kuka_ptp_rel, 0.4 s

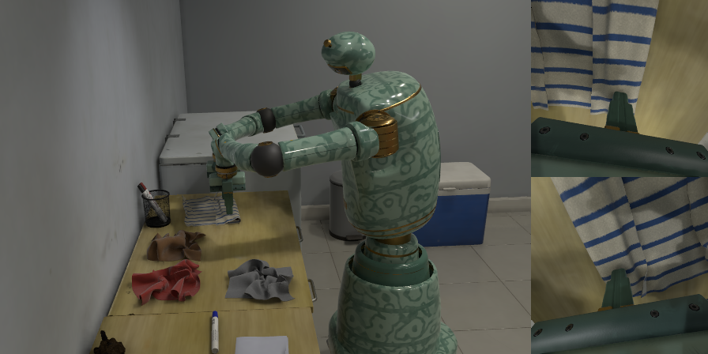R joints 88 24 -79 89 112 -116 12, 557 -105 780, -1 -2 -100, 100 -1 -1, 0. L joints 100 15 -95 86 116 -100 11, 541 34 781, -2 -1 -100, -100 0 2, 0. Torso joints 187. Base. Camera 491 1752 1482, -4 -94 -33, -100 5 -3

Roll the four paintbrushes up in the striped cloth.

R: PTP_REL {A1 -0.28, A2 0.08, A3 0.04, A4 -0.04, A5 -0.35, A6 0.19, A7 -0.24}
R: GRIP(3.3)
L: PTP_REL {A1 -0.24, A2 0.05, A3 -0.03, A4 -0.06, A5 -0.29, A6 0.16, A7 -0.15}
L: GRIP(1.0)
